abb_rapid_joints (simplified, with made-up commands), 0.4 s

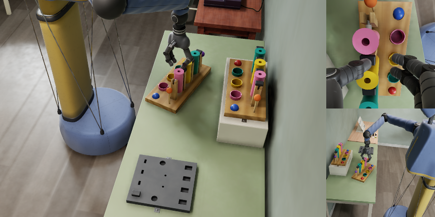R joints 89 47 -110 114 -71 -10 -8, 649 -264 180, 1 -1 -100, -96 29 -1, 38, tips 0 -30 174, 15 31 178, -15 31 178. Torso joints 881. Base. Camera 998 -1731 1353, -20 68 -70, 96 28 1
MoveAbsJ [88.8,47.4,-110.5,114.2,-70.8,-10.4,-7.8], v10, fine, tool0;
g_MoveTo 38.4;
Set_thumb [0.0,-29.9,174.4];
Set_index [15.2,31.0,177.8];
Set_middle [-15.2,31.0,177.7];
Set_torso [880.7];
Set_base [0.0,0.0,0.0];

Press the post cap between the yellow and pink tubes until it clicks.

MoveAbsJ [87.5,47.0,-110.8,112.4,-69.9,-10.0,-9.3], v20, fine, tool0;
g_MoveTo 42.9;
Set_thumb [0.0,-34.9,178.5];
Set_index [15.2,31.1,177.8];
Set_middle [-15.2,31.2,177.7];
Set_torso [879.1];
